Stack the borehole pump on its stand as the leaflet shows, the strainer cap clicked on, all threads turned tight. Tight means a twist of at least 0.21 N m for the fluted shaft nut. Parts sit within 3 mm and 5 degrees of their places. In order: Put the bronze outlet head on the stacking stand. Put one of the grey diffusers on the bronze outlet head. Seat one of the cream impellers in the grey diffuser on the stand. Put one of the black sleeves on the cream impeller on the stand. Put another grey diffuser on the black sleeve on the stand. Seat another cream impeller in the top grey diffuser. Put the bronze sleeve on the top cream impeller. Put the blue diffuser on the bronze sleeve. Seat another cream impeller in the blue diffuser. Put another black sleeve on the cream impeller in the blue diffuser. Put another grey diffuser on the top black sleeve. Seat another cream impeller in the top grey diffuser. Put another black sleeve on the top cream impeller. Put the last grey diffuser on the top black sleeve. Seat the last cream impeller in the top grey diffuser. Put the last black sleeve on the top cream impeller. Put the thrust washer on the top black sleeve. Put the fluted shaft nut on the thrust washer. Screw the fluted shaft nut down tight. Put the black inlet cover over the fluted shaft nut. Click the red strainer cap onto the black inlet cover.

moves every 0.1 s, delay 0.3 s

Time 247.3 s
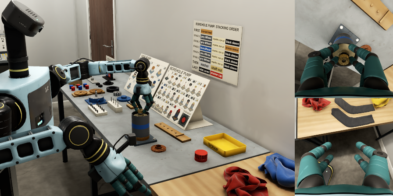C517 R493614430562577518527500404056t519464631i519536631m481536631r481464631e388580392 L493634638500600500588500452021t519518631i519481631m481480631r481520631e417587645

L499499500500501500500
L500499499500506500500
L501499499500513500500
L502499498500518500500m500518493r500484494
L502499498500520499500
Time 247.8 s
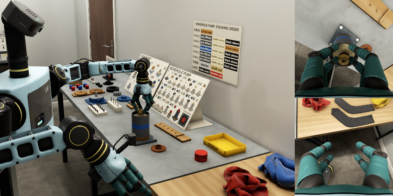C517 R493614430562577518527500404056t519464631i519536631m481536631r481464631e388580392 L493634638500600500587500451021t519518631i519481631m481480631r481520631e417587645

L502499498500521499500
L502499497500522500500
L502499497500522500500m500519493r500483494
L502499497500522500500
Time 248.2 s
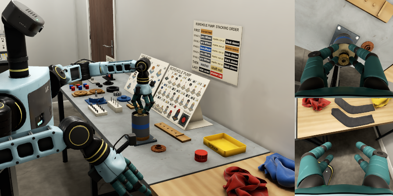C517 R493614430562577518527500404056t519464631i519536631m481536631r481464631e388580392 L494634637500600500575500434021t519518631i519481631m481480631r481520631e418588645

L502499497500522500500
L501499497500521500500
L501499497500519500500
L501499497500518500500m500520492r500482493
